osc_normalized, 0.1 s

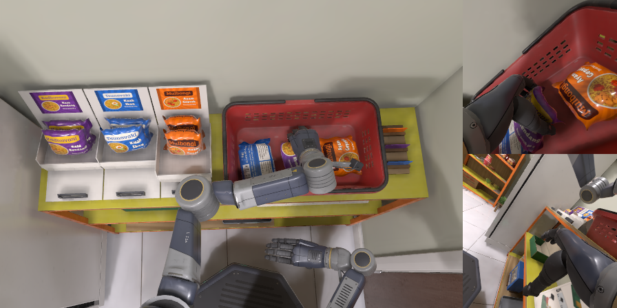R 289 -48 726, -3 50 -87, -6 86 50, 96, tips 16 -18 120, 21 111 121, 4 112 123, -12 112 119, -28 110 98. L 588 -32 889, 2 1 -100, -96 -27 -2, 72, tips 16 8 124, 20 -77 126, 4 -81 125, -13 -75 122, -28 -76 109. Base. Camera 221 106 2061, 26 5 -96, 21 -98 0

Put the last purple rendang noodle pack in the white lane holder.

[0.000, 0.000, 0.000, 0.000, 0.000, 0.000, -1.00, 0.000, 0.000, 0.000, 0.000, 0.000, 0.000, 0.000, 0.000, 0.000, 0.000, 0.000, 0.000, 0.000, 0.000, 0.000, 0.000, 0.000, 0.000, 0.000, 0.000, 0.000, -0.18, 0.000, 0.000, 0.000, 0.000, 0.000, 0.000, 0.000, 0.000, 0.000, 0.000, 0.000, 0.000, 0.000, 0.000, 0.000, 0.000, 0.000, 0.000]
